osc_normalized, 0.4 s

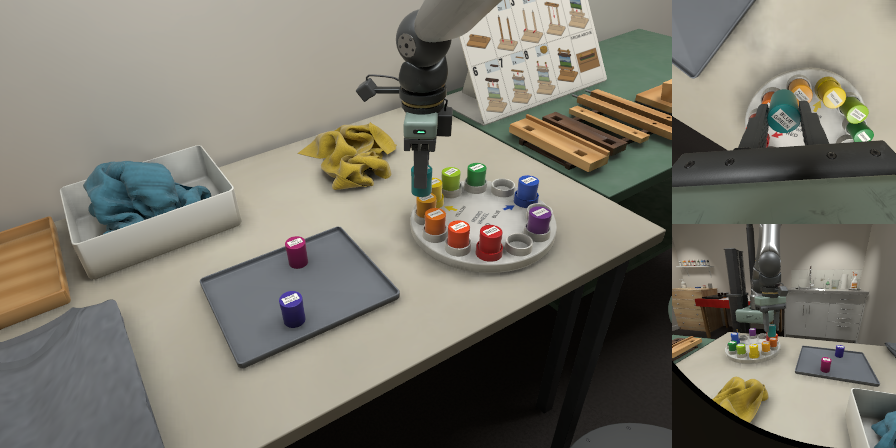R 263 -456 892, 0 -1 -100, -65 -76 1, 33. Base. Camera 715 156 1361, -34 -73 -60, -87 48 -9

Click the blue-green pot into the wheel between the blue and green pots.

[-0.594, 0.008, 0.004, 0.000, 0.000, 0.000, 1.00, 0.000, 0.000, 0.000]
